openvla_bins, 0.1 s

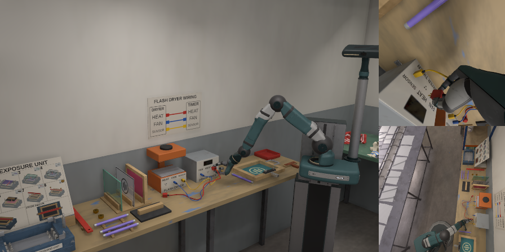R 168 274 2226, -87 3 49, 5 100 2, 8, tips 15 30 124, 15 62 125, 7 45 63. Base. Camera 936, 1 -97 -26

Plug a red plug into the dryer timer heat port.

126 135 133 135 124 133 0 128 128 128 128 128 128 128 128 128 128 128 128
